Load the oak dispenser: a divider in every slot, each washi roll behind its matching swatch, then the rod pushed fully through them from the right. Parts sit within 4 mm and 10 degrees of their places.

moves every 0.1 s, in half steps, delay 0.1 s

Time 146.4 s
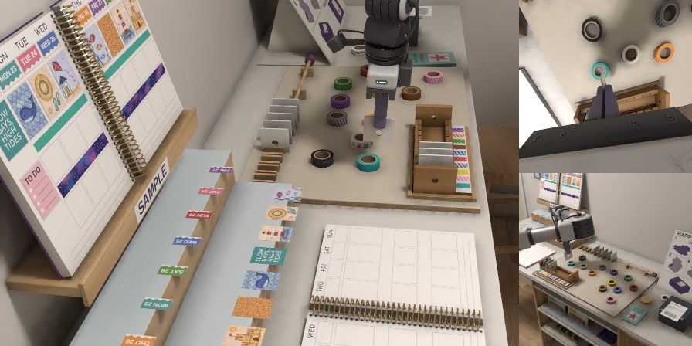C532 R541636503497599511525491596003e597562565

R608506474
R578512480
R545514488e512510510
R520514494e502516504
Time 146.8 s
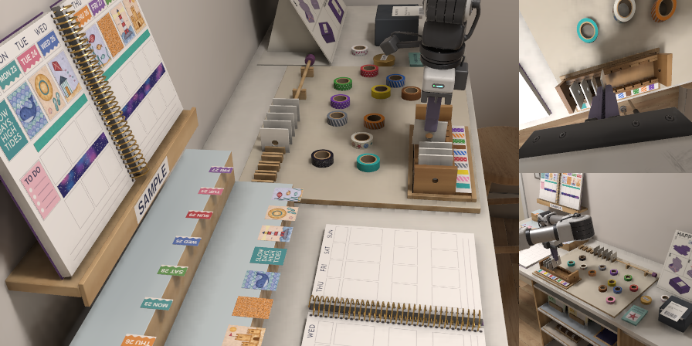C532 R560638498498599512526489596003e604559568

R506512499e498512501
R500508500e497504499
hold
hold
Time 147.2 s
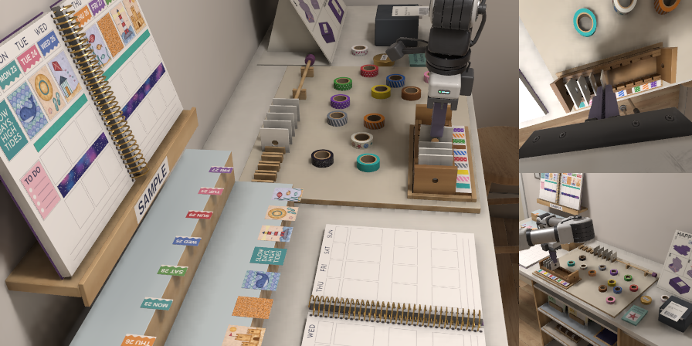C532 R561640498498599512526489596003e604562569

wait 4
R500502500
R501506502501500502500
R501508502
R500506500
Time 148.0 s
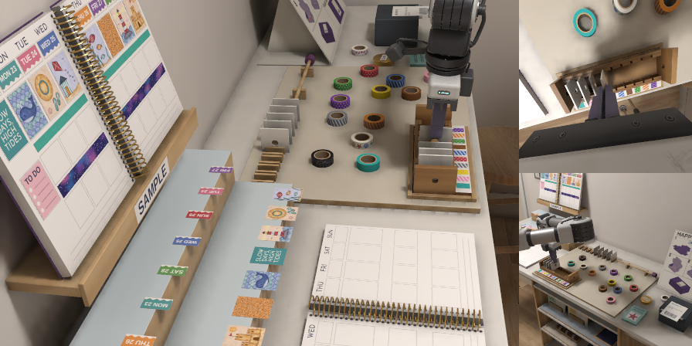C532 R561640498498599512526489596003e604562569

R499504494
R500504491
R503504492
R505504497
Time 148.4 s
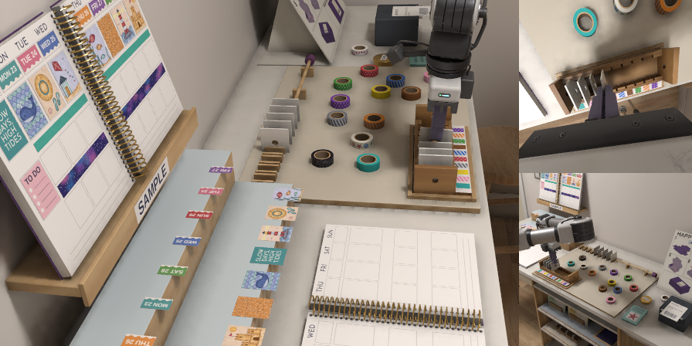C532 R561641498497599513526489596003e603562568

R504502500
R502504499497500499500
R501504497496494497500
R500504496495488498500
